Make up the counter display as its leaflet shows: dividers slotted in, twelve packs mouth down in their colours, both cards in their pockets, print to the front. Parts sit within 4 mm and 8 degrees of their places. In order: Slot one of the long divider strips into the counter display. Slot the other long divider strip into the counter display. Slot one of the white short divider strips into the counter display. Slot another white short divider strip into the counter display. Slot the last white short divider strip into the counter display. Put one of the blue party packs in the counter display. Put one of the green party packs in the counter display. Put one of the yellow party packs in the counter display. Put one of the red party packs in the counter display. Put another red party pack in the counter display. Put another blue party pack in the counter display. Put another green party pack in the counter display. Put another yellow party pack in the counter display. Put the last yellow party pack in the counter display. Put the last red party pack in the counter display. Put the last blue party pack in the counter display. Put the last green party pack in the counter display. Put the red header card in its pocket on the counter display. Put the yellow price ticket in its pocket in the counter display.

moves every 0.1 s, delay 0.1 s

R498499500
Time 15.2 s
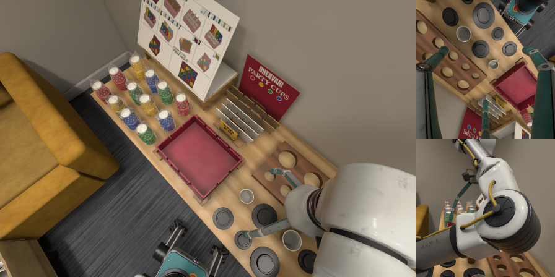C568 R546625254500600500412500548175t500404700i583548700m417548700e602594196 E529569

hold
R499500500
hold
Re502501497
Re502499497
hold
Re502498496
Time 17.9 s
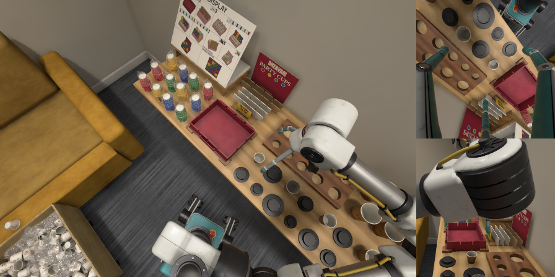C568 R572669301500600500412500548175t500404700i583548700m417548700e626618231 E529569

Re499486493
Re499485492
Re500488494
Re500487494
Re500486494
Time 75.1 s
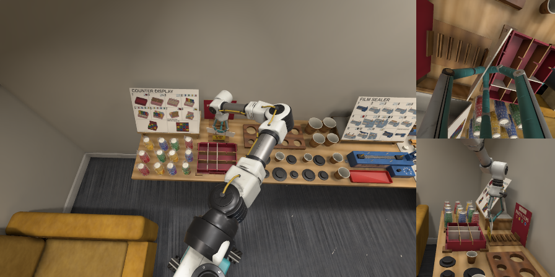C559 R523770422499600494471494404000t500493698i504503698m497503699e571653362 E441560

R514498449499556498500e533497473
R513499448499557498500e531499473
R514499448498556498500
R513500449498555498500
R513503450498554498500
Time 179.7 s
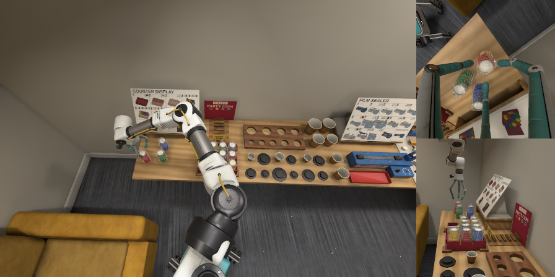C559 R398770386500600500467500594062t500462699i532518699m468519699e482660370 E441560

R501526499
R501525499
R500519499
R500510499
hold
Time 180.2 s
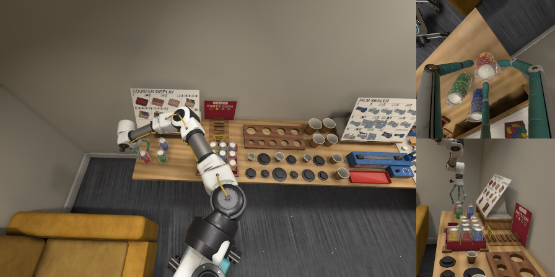C559 R398781386500600500467500594062t500462699i532518699m468519699e479666368 E441560

hold
R501498498
hold
Rt500502500i498499500m502499500
Rt500508500i493496500m507496500
Rt500512500i490494500m510494500
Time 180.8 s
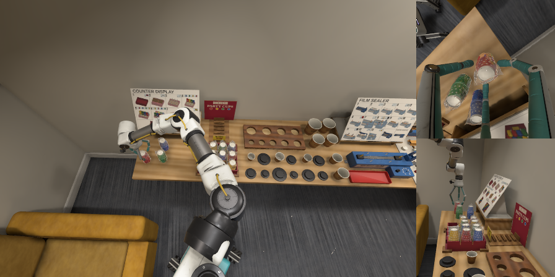C559 R398782386500600500467500594057t500465699i530517699m470518699e479667369 E441560

Rt500512500i490494500m510494500
Rt500502500i497499500m503498500
Rt500504498i493496498m507496498
Rt500508497i488493496m512493496
Rt500510497i487493496m513493496
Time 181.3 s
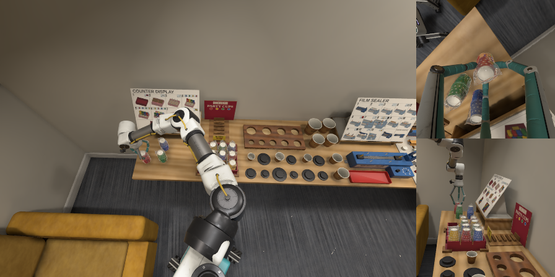C559 R398782386500600500467500594042t500473699i524513699m476514699e479667369 E441560

R501497498
R501488498
R501475499e504485503
R500457499
R501444498
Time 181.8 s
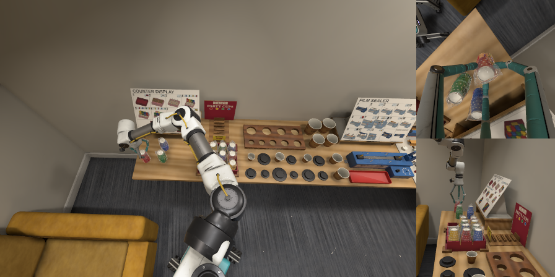C559 R398777386500600500467500594040t500474698i523513699m477514699e480665369 E441560

R502436497
R507435498
R520443496
R536455495499500499500e539475511
R551472493499500498500
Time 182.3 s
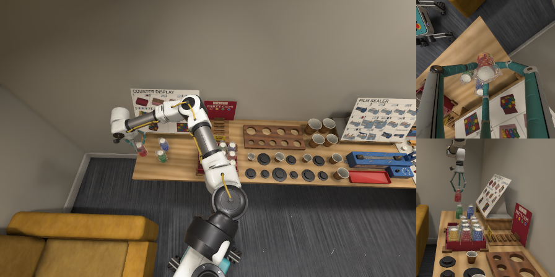C559 R402753386499600500467500594040t500474698i523513699m477514699e488653373 E441560

R560485492
R564494492498500498500
R564498492498500498500
R565499492498500498500e559502503
R564500491498500498500
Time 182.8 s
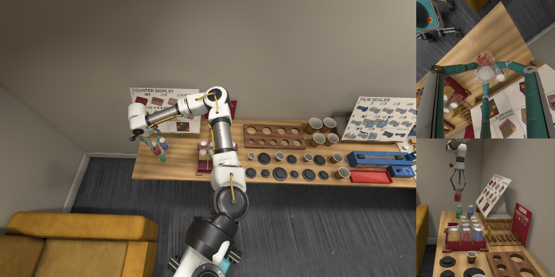C559 R427745383501600499467502594040t500474698i523513699m477514699e512646378 E441560

R564499491498500498500
R564500491498500498500
R564499492498500498500t500507499i488493496m513493496
R563498492498500498500
R564498492
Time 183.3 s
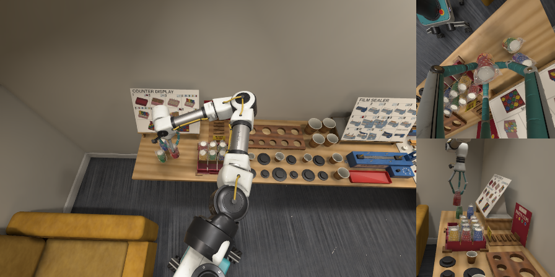C559 R455747380503600496467505594040t500474698i523513699m477513699e539651376 E441560

R564499492499500498500
R564500491498500497500
R564499491
R563499491498500498500
R564499492499500498500e555514462
